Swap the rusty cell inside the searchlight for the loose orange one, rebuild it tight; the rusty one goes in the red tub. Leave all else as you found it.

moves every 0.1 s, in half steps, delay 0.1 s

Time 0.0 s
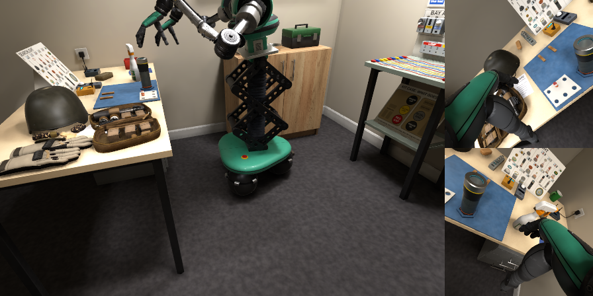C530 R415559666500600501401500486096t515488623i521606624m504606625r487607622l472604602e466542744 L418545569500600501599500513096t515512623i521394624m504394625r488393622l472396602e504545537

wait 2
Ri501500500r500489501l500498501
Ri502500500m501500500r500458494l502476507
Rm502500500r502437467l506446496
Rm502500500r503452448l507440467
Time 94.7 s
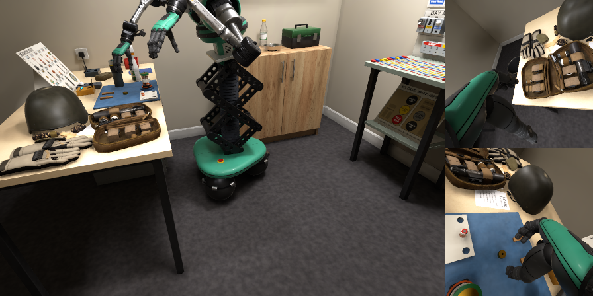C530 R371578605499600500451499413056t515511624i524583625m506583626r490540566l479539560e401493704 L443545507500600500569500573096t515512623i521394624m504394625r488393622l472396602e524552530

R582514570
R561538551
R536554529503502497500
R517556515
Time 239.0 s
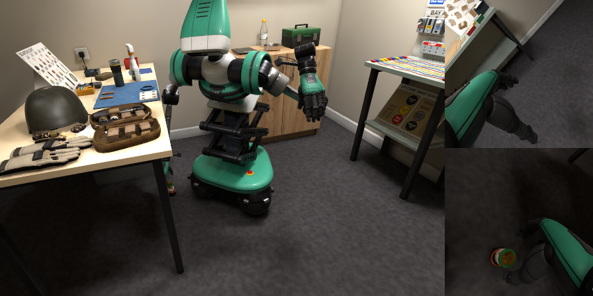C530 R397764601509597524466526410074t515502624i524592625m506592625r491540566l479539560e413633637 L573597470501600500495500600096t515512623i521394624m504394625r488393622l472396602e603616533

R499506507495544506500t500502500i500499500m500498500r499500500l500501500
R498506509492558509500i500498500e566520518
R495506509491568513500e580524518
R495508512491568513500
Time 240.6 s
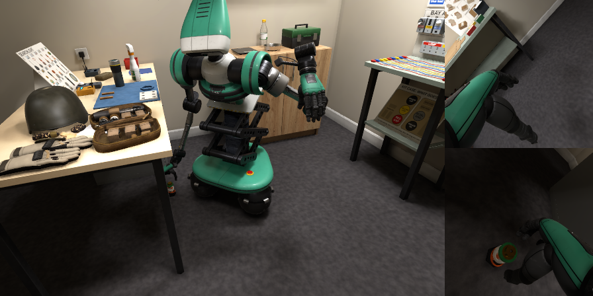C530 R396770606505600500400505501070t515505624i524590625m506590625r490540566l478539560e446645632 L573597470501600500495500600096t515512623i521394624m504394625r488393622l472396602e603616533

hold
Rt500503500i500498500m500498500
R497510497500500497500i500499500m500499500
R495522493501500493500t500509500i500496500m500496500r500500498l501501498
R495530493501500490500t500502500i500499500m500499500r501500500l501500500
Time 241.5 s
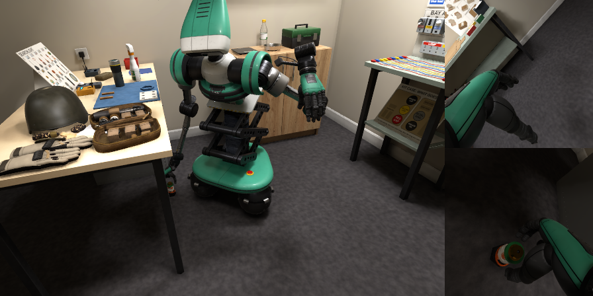C530 R396778604512599500401512501064t515508624i524587625m506587625r490540566l479539560e440649621 L573597470501600500495500600096t515512623i521394624m504394625r488393622l472396602e603616533

R500516500
R500510500
hold
R500500500
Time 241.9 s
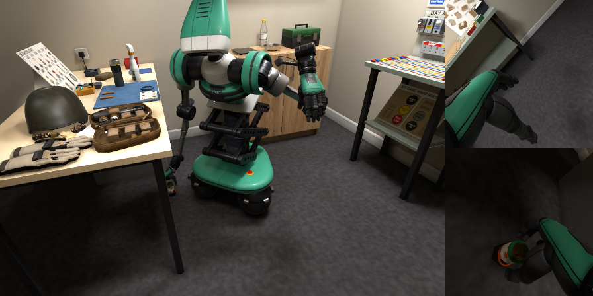C530 R396781604512599500401512501064t515507624i524587625m506587625r490540566l479539560e438650617 L573597470501600500495500600096t515512623i521394624m504394625r488393622l472396602e603616533

hold
hold
R498502499t500504500i500496500m500496500
R496502499t500505500i500498500m500498500
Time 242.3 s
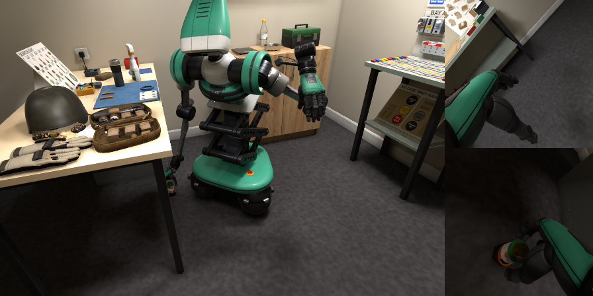C530 R396781604512599500401512501064t515508624i524587625m506587625r490540566l479539560e437650616 L573597470501600500495500600096t515512623i521394624m504394625r488393622l472396602e603616533

Rt500502500m500498500
Rt500505500i500495500m500495500
R500500500
Rt500504500i500495500m500495500
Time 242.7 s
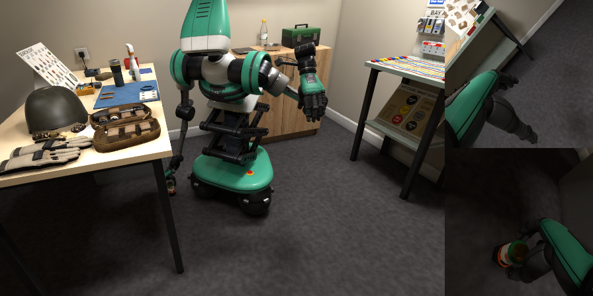C530 R395781604512599500401512501053t515513624i524582625m506581625r490540566l479539560e437650616 L573597470501600500495500600096t515512623i521394624m504394625r488393622l472396602e603616533

Rt500504500i500495500m500495500
Ri500495500m500495500
Rt500504500i500495500m500495500
Rt500504500i500495500m500495500
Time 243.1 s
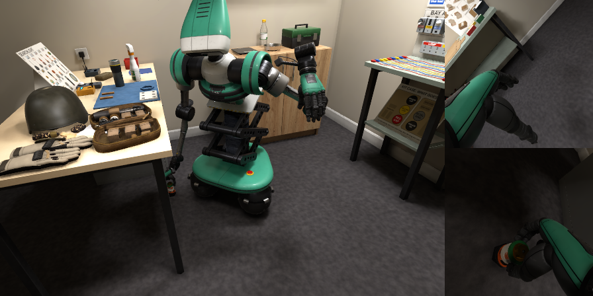C530 R395781604512599500401512501043t515517624i524575626m506575625r490540566l479539560e437650616 L573597470501600500495500600096t515512623i521394624m504394625r488393622l472396602e603616533

Ri500494500m501495500
Rt500499500i500494500m501495500
Ri500500499m500495500
Rt500501500i500498500m499500500
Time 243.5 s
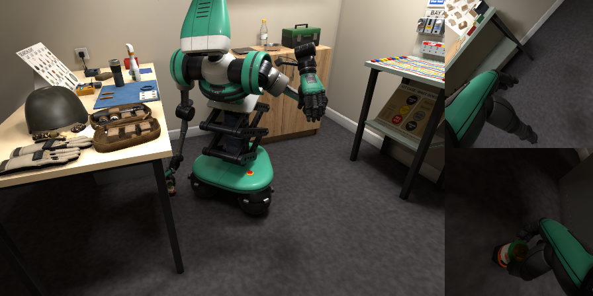C530 R395781604512599500401512501038t515517625i524571626m507569625r490540566l479539560e437650616 L573597470501600500495500600096t515512623i521394624m504394625r488393622l472396602e603616533

Rt500508499i499496499m500499499r500500499l500500499
Rt500513498i499493499m500497499r500500497l500500497
Rt500509499i499494499l501500497
Rt501509499i499494499m500496499r500500497
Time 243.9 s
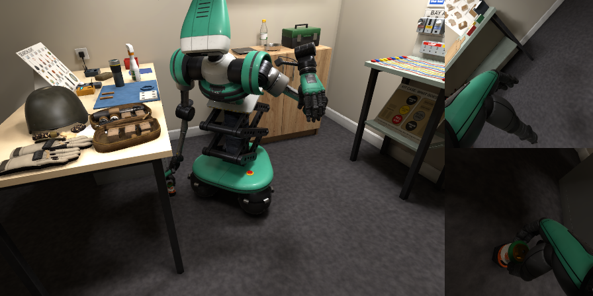C530 R395781604512599500401512501035t515519624i524571626m506568625r490540564l479539557e437650616 L573597470501600500495500600096t515512623i521394624m504394625r488393622l472396602e603616533

Rt501510499i499493499r500500497l501501497
hold
Rt501510498r500500497l500500498
Rr500501497l500500498
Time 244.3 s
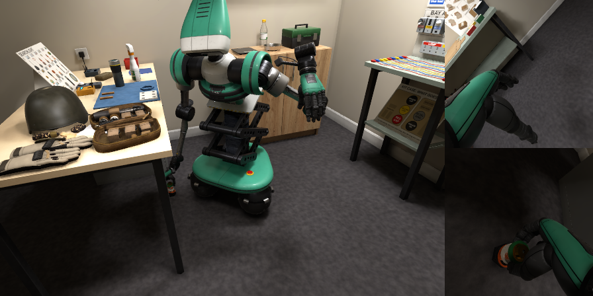C530 R395781604512599500401512501035t515519625i524570626m506568625r490540560l479540554e437650616 L573597470501600500495500600096t515512623i521394624m504394625r488393622l472396602e603616533

hold
hold
R500496500t501512498m500496498r500501498l500501498
R500492500i499493498
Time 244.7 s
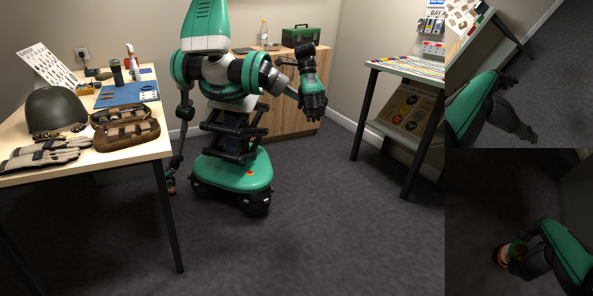C530 R395781604512599500401512501035t515520624i524570626m506568625r490541558l479540552e437650616 L573597470501600500495500600096t515512623i521394624m504394625r488393622l472396602e603616533

R500486500m500495498
R499480502r499501499l500501499e515490537
R500472500t501513498e514486547
R500464500t501514497i499492498m500494498
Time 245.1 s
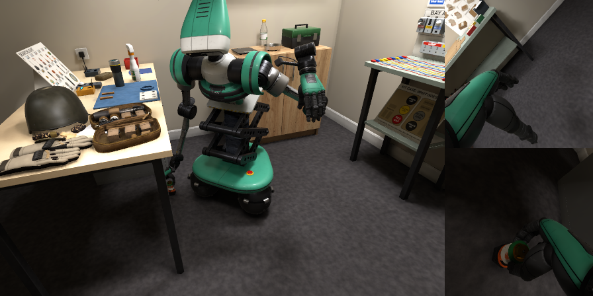C530 R395777604512599500401512501034t515520624i524570625m506568625r490542556l478542551e440649623 L573597470501600500495500600096t515512623i521394624m504394625r488393622l472396602e603616533

R498456499t502516497i499491498
R499456502t502517497i498490498m500493498r500501500
R500470500
Rt501516497
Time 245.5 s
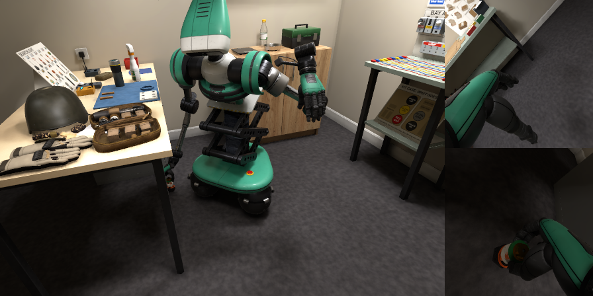C530 R395770604512599500401512501033t516521624i524571626m506568625r490543556l478542551e442645633 L573597470501600500495500600096t515512623i521394624m504394625r488393622l472396602e603616533

hold
hold
hold
hold
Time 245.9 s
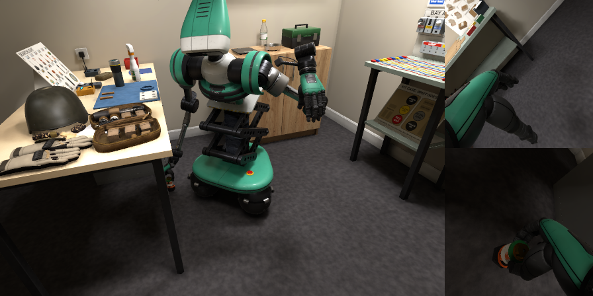C530 R395770604512599500401512501033t516521624i524571626m506568625r490543556l478542551e442645633 L573597470501600500495500600096t515512623i521394624m504394625r488393622l472396602e603616533

hold
B499501500
B498502500
B496504500
R500496500 B495505500
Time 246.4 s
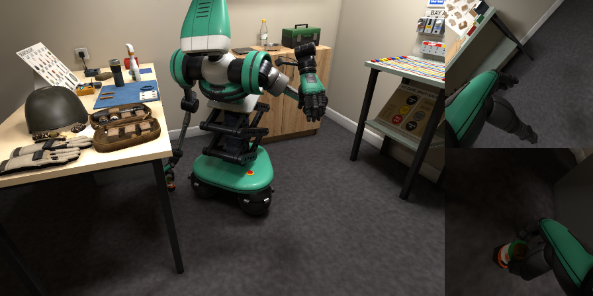C530 R396770604512599500401512501033t516521624i524571626m506568625r490543556l478542551e443645633 L573597470501600500495500600096t515512623i521394624m504394625r488393622l472396602e604616533

B494506500
B494506500
B493507500
B493508500
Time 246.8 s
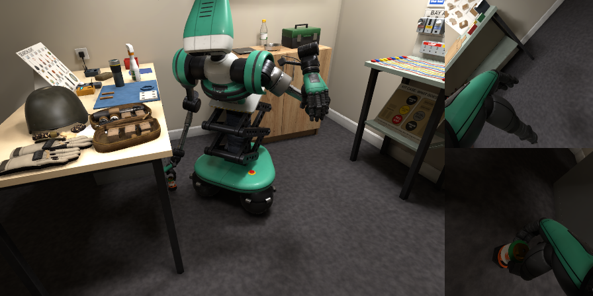C530 R399770605512599500401512501033t516521624i524570626m506568625r490543556l478542551e447645634 L576597471501600500495500600096t515512623i521394624m504394625r488393622l472396602e608616534

B492508500
B492508500
B492507500
B493507500
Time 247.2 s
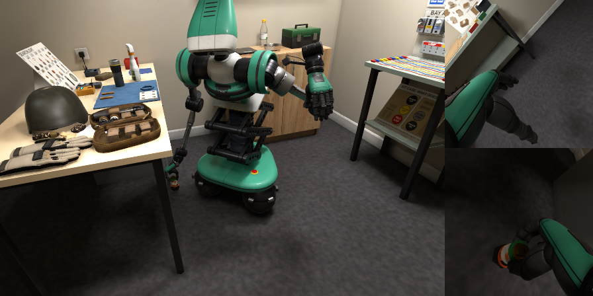C530 R404770606512599500401512501033t516521624i524570626m506568625r490543556l478542551e451645635 L581597472501600500495500600096t515512623i521394624m504394625r488393622l472396602e612616535

B494507500
B495506499
B495505500
B496504500
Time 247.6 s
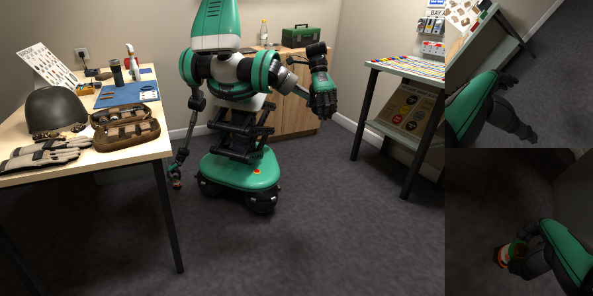C530 R407769607512599500401512501033t516521624i524570626m506568625r490543556l478542551e454645636 L584597473500600500495500600096t515512623i521394624m504394625r488393622l472396602e615616536

hold
hold
B499501500
B498502500
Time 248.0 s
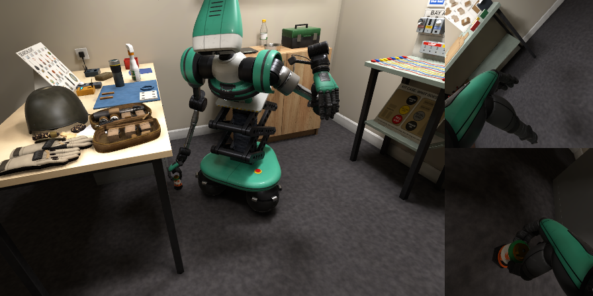C530 R408770608512599500401512501033t516521624i524570626m506568625r490543556l478542551e455645636 L585597473501600500495500600096t515512623i521394624m504394625r488393622l472396602e616616536

B497503500
B496503500
B495505500
B495506500
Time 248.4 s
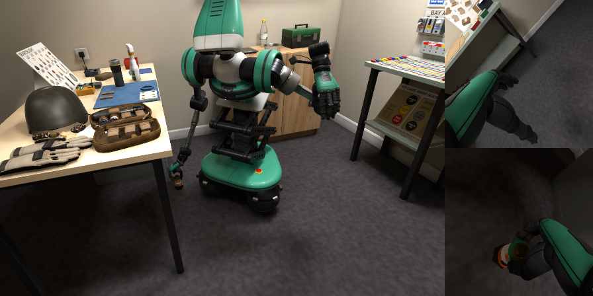C530 R410770608512599500401512501033t516521624i524570626m506568625r490543556l478542551e457645637 L587597474501600500495500600096t515512623i521394624m504394625r488393622l472396602e618616537

B494507500
B493507500
B492507500
B492508500
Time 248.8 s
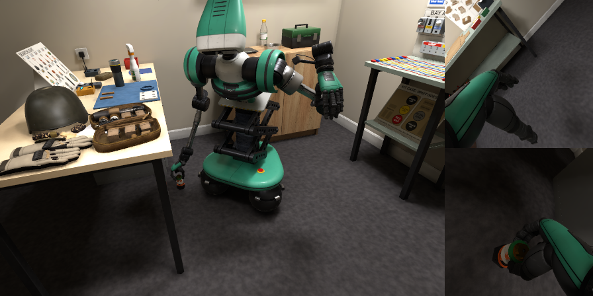C530 R413770609512599500401512501033t516521624i524570626m506568625r490543556l478542551e461645638 L591597475501600500495500600096t515512623i521394624m504394625r488393622l472396602e622616538

B492508500
B493508500
B493507500
B494507500
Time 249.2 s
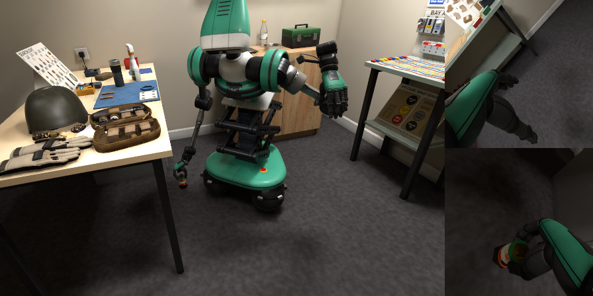C530 R418770610512599500401512501033t516521624i524570626m506568625r490543556l478542551e465645639 L595597476501600500495500600096t515512623i521394624m504394625r488393622l472396602e626616539

B494506500
B496505500
B496503499
hold
